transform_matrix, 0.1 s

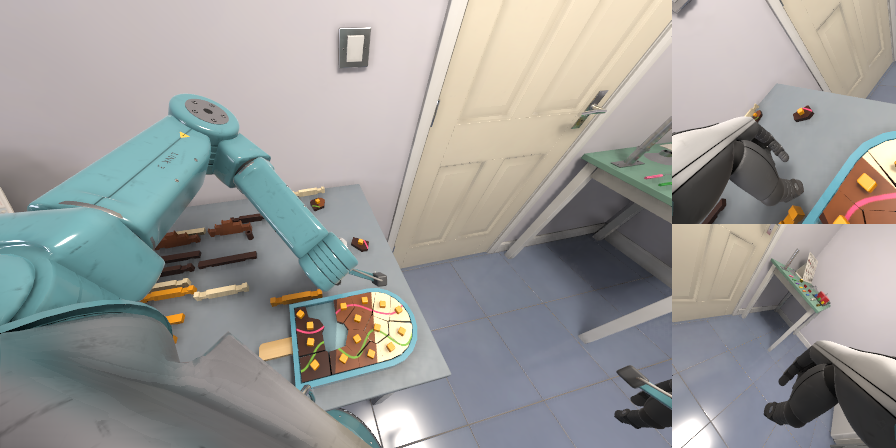R 420 -340 94, 0 0 -100, 84 -55 0, 18, tips 16 24 125, 15 70 125, 7 44 74. L 393 195 75, -1 0 -100, -85 -53 1, 18, tips 15 -23 124, 15 -70 125, 6 -43 72. Base. Head 32 46. Camera 141 43 552, 59 37 -72, 53 -85 0
right matrix: 0.545 0.838 -0.003 0.420 0.838 -0.545 -0.003 -0.340 -0.004 -0.001 -1.000 0.094; gripper: 0.018; thumb: 0.016 0.024 0.125; index: 0.015 0.070 0.125; middle: 0.007 0.044 0.074
left matrix: 0.529 -0.849 -0.007 0.393 -0.849 -0.529 -0.004 0.195 0.000 0.008 -1.000 0.075; gripper: 0.018; thumb: 0.015 -0.023 0.124; index: 0.015 -0.070 0.125; middle: 0.006 -0.043 0.072
base: 0.000 0.000 0.000
head: 0.558 0.807

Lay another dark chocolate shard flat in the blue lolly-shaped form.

left matrix: 0.390 -0.921 0.000 0.438 -0.921 -0.390 0.001 0.239 -0.001 -0.001 -1.000 0.081; thumb: 0.015 -0.024 0.124; middle: 0.006 -0.043 0.074
